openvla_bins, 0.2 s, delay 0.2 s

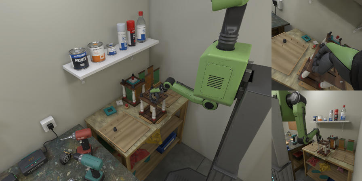R 142 81 1302, -2 85 53, -72 -38 57, 18, tips 15 29 124, 24 60 125, 6 64 125, -10 38 59. Base. Camera 1067, -5 -81 -58

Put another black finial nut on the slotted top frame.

128 130 129 128 128 128 8 128 128 128 128 128 128 128 128 128 128 128 128 128 128 128
